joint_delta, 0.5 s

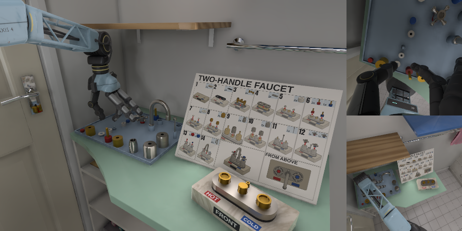R joints -23 25 2 78 -1 76 93, 709 294 909, 2 0 -100, 38 -93 1, 33, tips 0 -29 176, 30 125 157, 0 27 178, -30 125 157. Torso joints 172. Camera 249 -393 1250, 72 56 -40, 61 -79 -1

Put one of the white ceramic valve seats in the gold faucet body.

R492514499484501506518501t500500500i500500500m500500500r500500500
